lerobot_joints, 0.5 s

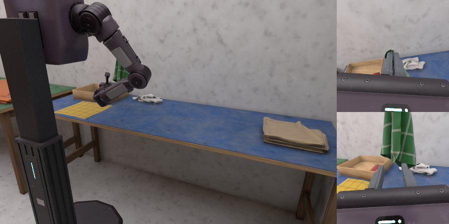R joints 27 27 -100 93 69 -13 33, 470 11 236, 93 35 0, 35 -93 0, 37. L joints 62 25 -66 111 -40 -90 89, 594 23 475, 94 9 -34, -3 -95 -32, 2. Torso joints 908. Base. Camera -724 -881 576, 86 37 -35, 39 -92 0
{"right_j1.pos": 26.8, "right_j2.pos": 27.4, "right_j3.pos": -99.6, "right_j4.pos": 93.2, "right_j5.pos": 68.9, "right_j6.pos": -13.3, "right_j7.pos": 32.8, "right_grip.pos": 33, "left_j1.pos": 61.7, "left_j2.pos": 25.3, "left_j3.pos": -65.7, "left_j4.pos": 111.5, "left_j5.pos": -39.5, "left_j6.pos": -89.6, "left_j7.pos": 89.3, "left_grip.pos": 2, "t1.pos": 907.9, "forward.pos": 0.0, "left.pos": 0.0, "turn_left.pos": 0.0}

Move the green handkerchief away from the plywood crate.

{"right_j1.pos": 27.3, "right_j2.pos": 25.4, "right_j3.pos": -97.7, "right_j4.pos": 91.7, "right_j5.pos": 67.9, "right_j6.pos": -15.0, "right_j7.pos": 32.6, "right_grip.pos": 33, "left_j1.pos": 61.7, "left_j2.pos": 25.3, "left_j3.pos": -65.7, "left_j4.pos": 111.5, "left_j5.pos": -39.5, "left_j6.pos": -89.6, "left_j7.pos": 89.4, "left_grip.pos": 4, "t1.pos": 907.9, "forward.pos": 0.2, "left.pos": 0.2, "turn_left.pos": 0.0}
